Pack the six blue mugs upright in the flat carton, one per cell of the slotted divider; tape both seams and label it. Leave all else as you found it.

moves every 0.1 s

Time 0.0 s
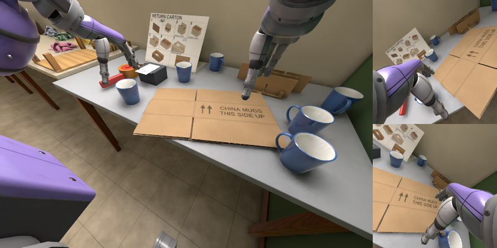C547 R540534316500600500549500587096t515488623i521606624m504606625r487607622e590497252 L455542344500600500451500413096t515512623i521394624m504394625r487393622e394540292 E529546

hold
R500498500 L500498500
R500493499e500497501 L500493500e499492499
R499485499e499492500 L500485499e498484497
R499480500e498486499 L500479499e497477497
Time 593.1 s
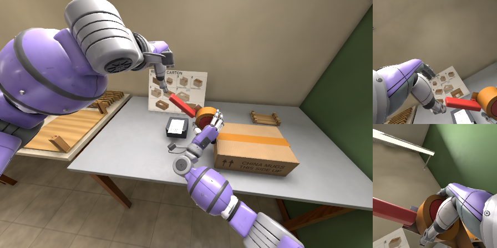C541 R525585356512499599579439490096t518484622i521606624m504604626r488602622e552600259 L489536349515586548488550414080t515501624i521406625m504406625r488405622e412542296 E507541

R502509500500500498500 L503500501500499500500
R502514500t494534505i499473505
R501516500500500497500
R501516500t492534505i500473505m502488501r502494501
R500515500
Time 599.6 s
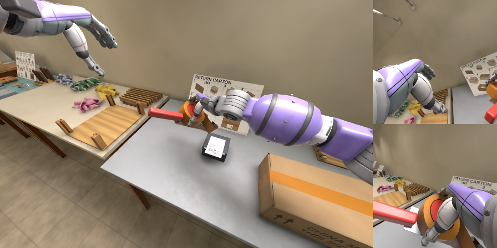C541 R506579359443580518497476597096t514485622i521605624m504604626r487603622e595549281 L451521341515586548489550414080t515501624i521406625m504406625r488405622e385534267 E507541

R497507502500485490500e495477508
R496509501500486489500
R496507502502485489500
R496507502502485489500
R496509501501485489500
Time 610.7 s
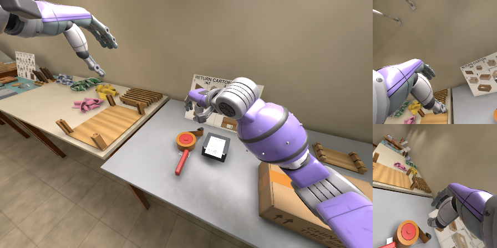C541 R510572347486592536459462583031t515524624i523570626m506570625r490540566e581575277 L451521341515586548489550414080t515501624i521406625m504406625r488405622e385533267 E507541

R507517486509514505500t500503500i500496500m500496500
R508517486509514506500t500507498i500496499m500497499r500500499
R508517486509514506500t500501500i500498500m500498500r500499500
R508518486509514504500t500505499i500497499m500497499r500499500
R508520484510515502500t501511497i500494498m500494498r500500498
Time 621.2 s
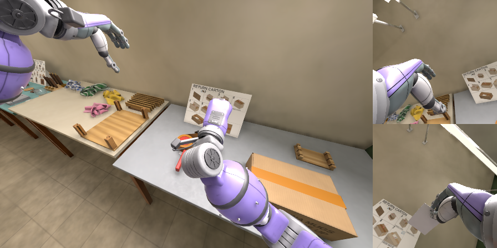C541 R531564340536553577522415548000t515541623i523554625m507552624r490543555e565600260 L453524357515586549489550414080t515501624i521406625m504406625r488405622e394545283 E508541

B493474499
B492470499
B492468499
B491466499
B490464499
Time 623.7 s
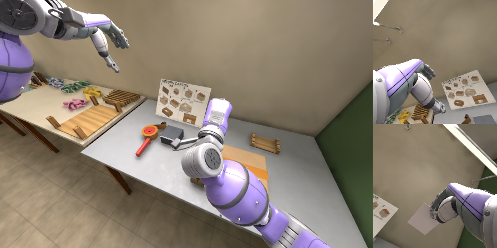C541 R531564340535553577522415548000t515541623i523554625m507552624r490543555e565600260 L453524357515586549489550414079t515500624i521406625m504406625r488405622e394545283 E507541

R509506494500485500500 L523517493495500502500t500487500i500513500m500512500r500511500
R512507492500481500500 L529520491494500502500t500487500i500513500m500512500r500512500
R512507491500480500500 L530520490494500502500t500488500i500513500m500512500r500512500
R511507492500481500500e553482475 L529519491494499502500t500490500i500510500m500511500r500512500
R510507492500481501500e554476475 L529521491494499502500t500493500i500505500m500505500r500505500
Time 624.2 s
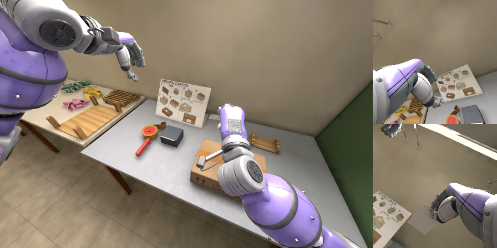C541 R535567336509553584505415553000t515541623i523554625m507552624r490543555e589596248 L467534352512591540488541409043t515483624i521425625m504424625r488422622e402547292 E507541

R511507492500480501500e551472473 L529520491494500502500t500498500i500503500m500505500r500505500
R511508493500480500500e546470473 L528520491493500502500t500498500r500503500
R511507493500480500500e541467473 L529520491493500502500t501495500i500504500
R512507493500481500500e535466474 L529521491494500502500t500499500i500501500
R512507493500481500500 L529521491494500502500t501495500i500503500m500502500
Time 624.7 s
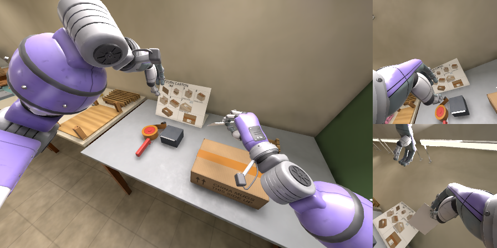C541 R540571332479553582486415551000t515541623i523554625m507552624r490543555e612580234 L483545346509595529487530405033t515477624i521430625m504428625r488427622e414550300 E507541

R511508493500480500500 L529521490494500502500t500501500i500498500m499500500e521499512
R511508493500480501500 L531522490494500502500m500499500e519494512
R511508493500481501500 L533523490494500501500e519491512
R512511492500480500500 L537527488493500501500e523490513
R513510491500481500500 L538527487494500502500t500501500e527491513
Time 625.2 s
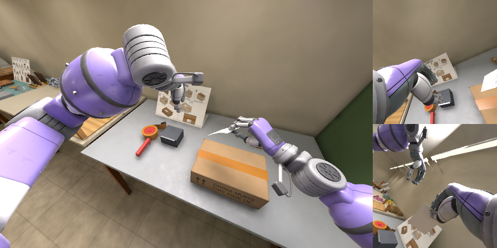C541 R545576327451553569469415543000t515541623i523554625m507552624r490543555e617575223 L500558340505598518487518403035t515478624i521428625m504428625r488427622e426548307 E507541

R514510491500481500500 L539528487494500502500e529491512
R513510492500481500500 L539528487494500501500e532496511
R512510492500481500500 L539528488494500501500e533496509
R513510491500480500500 L539529488493500502500e536500507
R513509491500480500500 L540528487494500502500e539506504
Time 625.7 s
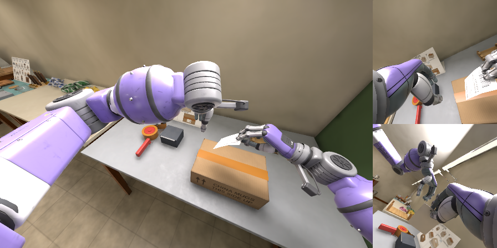C541 R552581322430553548456415529000t515541623i523554625m507552624r490543555e615578223 L521574333501600506487506401035t515478624i521428625m504428625r488427622e443545312 E507541

R512513492499481500500 L537528487494500501500e537512502
R507527495499487500500 L525519491496500500500
R502542498500494500500 L511508497
R499551499 L502501499500500500500
R499551499m499498499
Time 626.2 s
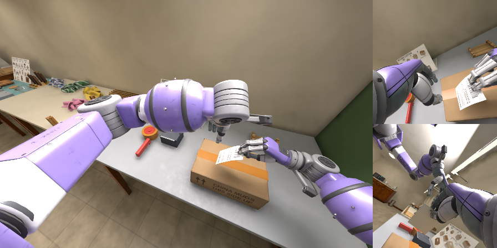C541 R555598319422552534452415521000t515541623i523554625m507552624r490543555e610584229 L532582329500600500487500401035t515478624i521428625m504428625r488427622e455549312 E507541

R500532500
R500512500
hold
hold
hold
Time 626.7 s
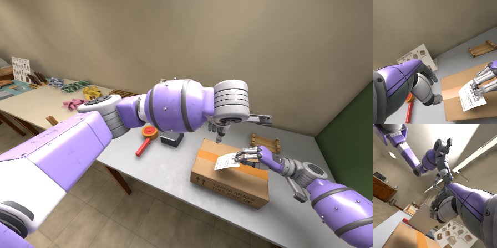C541 R555606319422553534452415521000t515541623i523554625m506553624r490543555e607587230 L532582329500600500487500401035t515478624i521428625m504428625r488427622e455549312 E507541

hold
R500507501500498500500 L506521498
R499514501500497500500 L512542495
R498518501500496500500 L515552494
R499518500500497500500 L514548495e510522493
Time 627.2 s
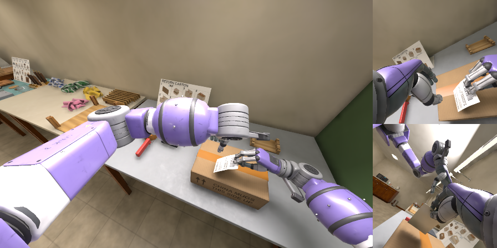C541 R554611319421553531451415519000t515541623i523554625m506553624r490543555e605589233 L536596327500600500487500401035t515478624i521428625m504428625r488427622e458556310 E507541

R504519498500498500500 L510536495
R508520496500498499500 L506523497
R511519496 L504516498
R513520496 L504518498
R512520496 L506529498
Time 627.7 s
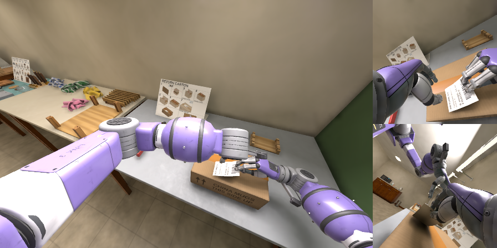C541 R559622317420553529450415517000t515541623i523554625m506553624r490543555e602591236 L540610326500600500487500401035t515478624i521428625m504428625r488427622e461563308 E507541

R508519496 L508541497
R505515497 L507541497e507517491
R503508499 L505532498e505511493
R502504500 L502525499e503509494
R500502500499500500500 L500521499
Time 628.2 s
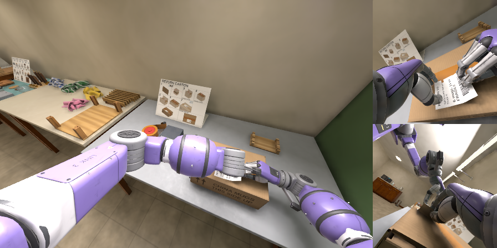C541 R562628316420553529450415517000t515541623i523554625m506553624r490543555e600592238 L542629325500600500487500401035t515478624i521428625m504428625r488427622e464571304 E507541

L500511500
L500503500
hold
hold
hold
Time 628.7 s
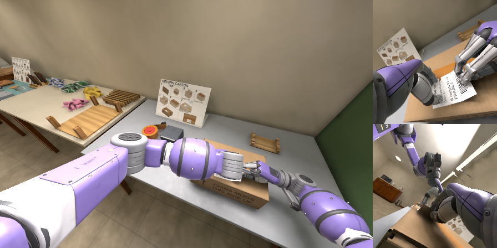C541 R561628316420553528450415518000t515541623i523554624m506553624r490543555e600592238 L543631325500600500487500401035t515478624i521428625m504428625r488427622e464572303 E507541

L500502500
hold
Lt501500501
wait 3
Lt501500500
hold
hold
Rt500502499i500499500m500499500
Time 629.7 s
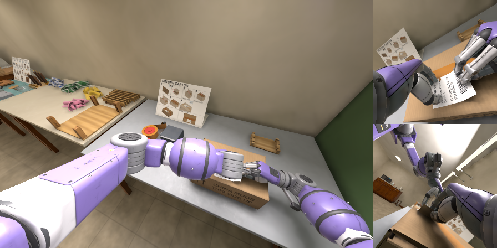C541 R561628316420553528450415518000t514541623i523553624m506553624r490543555e600592238 L543631325500600500487500401035t515478625i521428625m504428625r488427622e464572303 E507541

Rt499500500i500499500m500499500
Rt500499500i500501500m500501500 L499502500t502500500
Rt500498500i500502500m500502500
Rt500498500i500503500m500503500
Rt500497500i500504500m500503500
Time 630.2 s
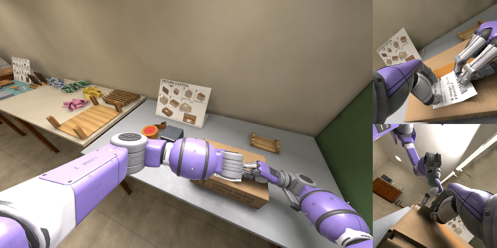C541 R561628316420553528450415518001t514539623i523555625m506555625r490543555e600592238 L543631325500600500487500401035t515478624i521428625m504428625r488427622e464572303 E507541

Rt500489500i500509500m500510500r500498504
Rt501483501i500512501m500513501r500497506
Rt501483501r500498508
Rt501487500i500506500
Rt500488500r500500504
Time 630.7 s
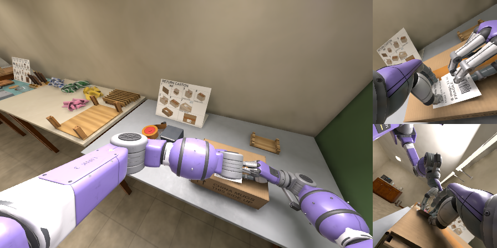C541 R561628316420553528450415518027t515527623i523568625m506568626r490540563e600592238 L543631325500600500487500401035t516478624i521428625m504428625r488427622e464572303 E507541

Rt500488501
Rr500500502
Rt500488502 Lt500501500
hold
Rt500488502
R507502497t500487502
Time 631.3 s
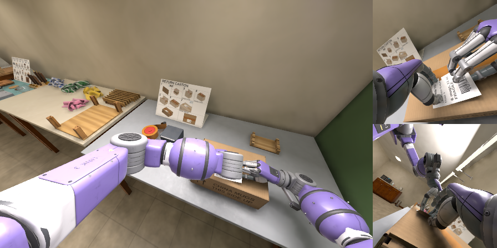C541 R561628316420553528450415518029t515525623i523569625m506569626r490540566e600592239 L543631325500600500487500401035t515478624i521428625m504428625r488427622e464572303 E507541

R517501493
R526494489
R531483488t500487501 Lt498500500
R528470487 Lt497499500
R522460485t500505500 Lt499495500i500502500m500501500
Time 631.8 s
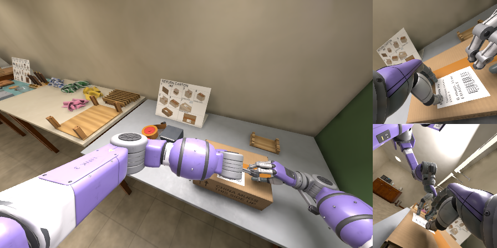C541 R572621311420553528450415518041t515513625i523569625m506569626r490540566e607587233 L542631325500600500487500401036t516479624i521428625m504428625r488427622e464572303 E507541

R518457481t500510499 Lt500490498i500505499m500503499
R515457477t500510499 Lt499500500i500500501m499500500
R513456474e521471467 Li500498500m500499500
R511456473 L500502500
R511456473 Lt499505501i500496501
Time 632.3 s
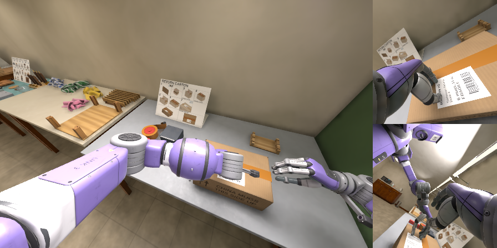C541 R580597299421554528450416518031t515523624i523569625m506569626r490540566e619571216 L543631324500600500487500401032t515475624i521429625m504428625r488427622e464572303 E507541

R511455473 Lt499505501i500498501
R508467480 Lt499505501i500499500
R503483490 Lt499505501
R501496498
Lt499505500
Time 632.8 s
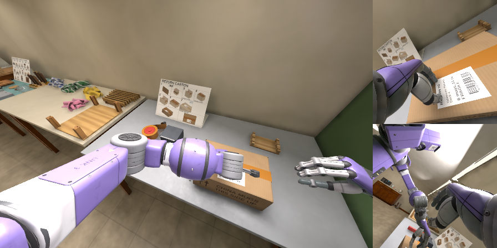C541 R583583290420553528450415518031t515524624i523569625m506569626r490540566e624557208 L543631325500600500487500401034t515477624i521428625m504428625r488427622e464572303 E507541

Lt499505500i500501500
L503503497500502500500
L511502494500505500500t499505501
L518503491500506500500
L520503491500507500500
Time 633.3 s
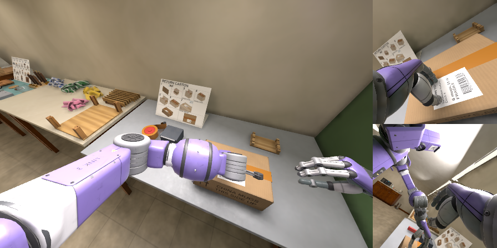C541 R583583290420553528450415518031t515524624i523569625m506569626r490540566e624557208 L547631323500600500482500402037t511480624i521428625m504428625r488427622e467572303 E507541

L520503490500507500500t503503501
L520503490500507500500t505502501
L521503490500507500500
L521503490500507500500t507500500
L520503490501507500500t507499500
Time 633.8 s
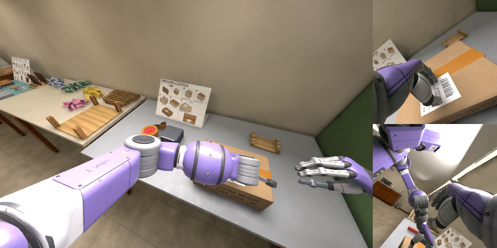C541 R583583290420553528450415518031t515524624i523569625m506569626r490540566e624557208 L557631318500600500469499405038t512482625i521429625m504428625r488427622e474572301 E507541

L520503490501507500500t507498500
L515503492500506500500t502497500
L508503496t499497500
L503503498t501498500
hold
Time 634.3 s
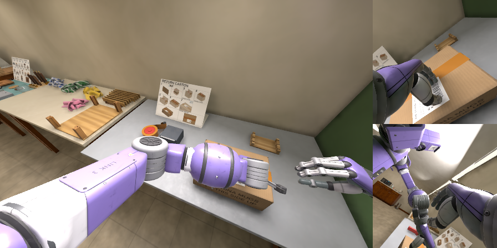C541 R583583290420553528450415518031t515524624i523569625m506569626r490540566e624557208 L563631315500600500461500408036t513480624i521429625m504428625r488427622e479572299 E507541

Lt503498500
L500495500t504498500
L500485500t504497500i500499500e498500501
L499474499t501499500e496496503
L495470496t499500500e495491506
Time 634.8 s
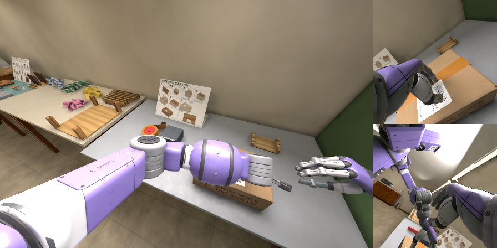C541 R583583290420553528450415518031t515524624i523569625m506569626r490540566e624557208 L563623315500600500461500408034t517477624i521428625m504428625r488427622e478572300 E507541

L491465494e493487509
L486461490t499501500e490486511
L483458487e489486511
L481457486e490485510
L482458486e492484508
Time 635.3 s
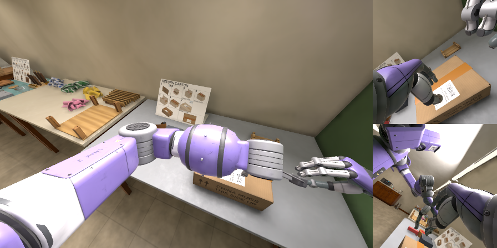C541 R583583290420553528450415518031t515524624i523569625m506569626r490540566e624557208 L555602309501600500461501408035t516478624i521428625m504428625r488427622e473565305 E507541

L482457486e494481509
L482457486e494469512
L482458486e494455515
L486467489e495458511
L493485495e498478505
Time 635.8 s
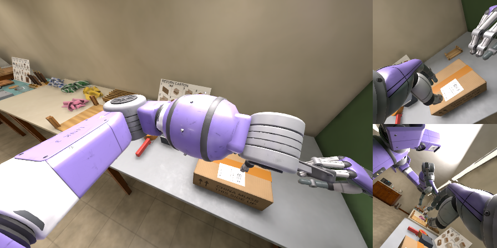C541 R583583290420553528450415518031t515524624i523569625m506569626r490540566e624557208 L546582302500600501461501408035t515478624i521428625m504428625r488428622e469548311 E507541

L498496499
hold
hold
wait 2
L501500499
hold
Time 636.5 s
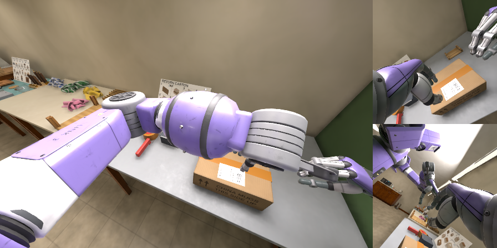C541 R583583290420553528450415518031t515524624i523569625m506569626r490540566e624557208 L546582302500600500461500408035t515478624i521428625m504428625r488428622e469546312 E507541

hold
hold
R500500500499500498500t500494500i500506501m501507500 L484497513502500498500t500506500i500494500m500494500r500494500e476487505
R500500500498500495500t500489500i500512501m501512500 L468494526504500496500t500512500i500489500m500488500r500488500e452483507
R499499500498500494500t500484500i500516500m500517500 L459492532505500495500t500516500i500484500m500484500r500486500e442490504
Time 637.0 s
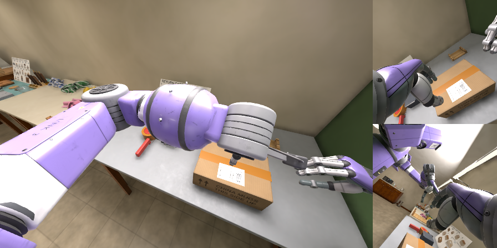C541 R584583290423557527446418519047t515516625i523578626m507578626r490540566e624556208 L538580309504600504461505408051t515486624i521420625m504419625r488419622e459542313 E507541

R500499500498500494500t500486500i500514500m500514500 L460493531505501495500r500488500e442498498
R501499500498500494500 L462493531505501495500i500494500e443499493
R502498500498500494500 L462493531505500495500t500503500e444504488
R501499499497500494500 L461494531505500495500e445507484
R500499499497500495500 L461494531505501495500
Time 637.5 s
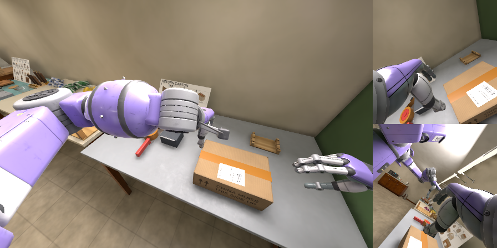C541 R584583290429566525438425523069t515505624i523589626m506589626r490540566e625552207 L518576326513598513461517409070t515496624i521411625m504411625r488410622e429543309 E507541

R500500500498500495500 L461493532505500495500
R501499500498500494500 L462493531505500495500
R501499500498500494500 L462493531505500495500
R500499500497500494500 L461493532506500495500
R500500500497500494500 L461494531505500495500e466495472
